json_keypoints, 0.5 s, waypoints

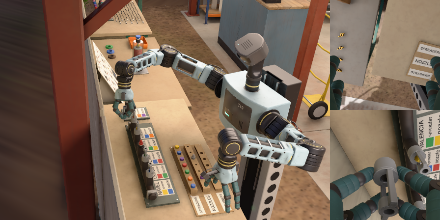R 552 -257 1065, 12 23 -97, -89 46 0, 21, tips 18 -18 129, 19 19 130, -19 4 125, -19 -5 125. L 463 400 1126, 0 0 -100, 0 -100 0, 112, tips 19 66 131, 19 -66 131, -19 -66 131, -19 66 131. Base. Camera 1113 1166 2076, -40 -74 -54, -89 45 5
{"right": {"points": [538.0, -284.1, 1180.7, 570.6, -266.3, 1064.7, 534.1, -247.3, 1064.7], "thumb": [18.5, -18.0, 128.8], "index": [18.6, 19.4, 130.2], "middle": [-18.6, 4.2, 125.3], "ring": [-18.6, -4.6, 125.3]}, "left": {"points": [462.8, 400.3, 1246.1, 462.6, 334.5, 1126.0, 462.5, 466.2, 1126.1], "thumb": [18.6, 66.1, 131.0], "index": [18.6, -66.1, 131.0], "middle": [-18.6, -66.1, 131.0], "ring": [-18.6, 66.1, 131.0]}, "base": [0.0, 0.0, 0.000]}

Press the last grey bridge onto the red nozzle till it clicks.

{"right": {"points": [525.1, -168.4, 1181.5, 538.1, -137.7, 1065.5, 511.6, -137.2, 1065.6], "thumb": [18.5, 19.1, 104.8], "index": [18.6, -33.6, 79.2], "middle": [-18.6, -33.8, 86.3], "ring": [-18.6, 33.3, 86.2]}, "left": {"points": [462.8, 400.6, 1246.0, 462.6, 334.8, 1125.9, 462.4, 466.5, 1126.0]}, "base": [0.0, -0.1, 0.000]}
